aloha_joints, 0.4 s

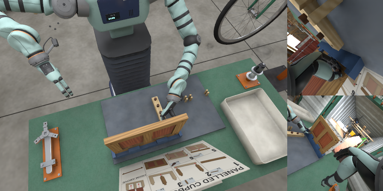R joints 43 112 -34 133 94 -42 47, 418 -301 285, 18 6 -98, 92 34 19, 70, tips 13 -2 105, 20 81 105, 6 80 105. L joints 39 29 -42 83 25 -22 -65, 635 83 80, 99 5 -15, -1 97 26, 7, tips 13 -29 105, 21 -47 106, 6 -50 105. Torso joints 290. Base. Camera 815 -98 832, -44 12 -89, 29 96 -2
[0.687, 0.509, -0.732, 1.453, 0.429, -0.383, -1.137, 0.09, 0.013, -0.029, 0.105, 0.021, -0.047, 0.106, 0.006, -0.050, 0.105, 0.746, 1.963, -0.586, 2.330, 1.633, -0.733, 0.817, 0.87, 0.013, -0.002, 0.105, 0.020, 0.081, 0.105, 0.006, 0.080, 0.105, 0.290, 0.000, 0.000, 0.000]

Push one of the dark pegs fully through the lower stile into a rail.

[0.688, 0.509, -0.732, 1.452, 0.430, -0.383, -1.137, 0.19, 0.013, -0.024, 0.105, 0.021, -0.054, 0.106, 0.006, -0.056, 0.105, 0.746, 1.963, -0.586, 2.330, 1.633, -0.733, 0.817, 0.87, 0.013, -0.002, 0.105, 0.020, 0.081, 0.106, 0.006, 0.080, 0.105, 0.290, 0.000, 0.000, 0.000]
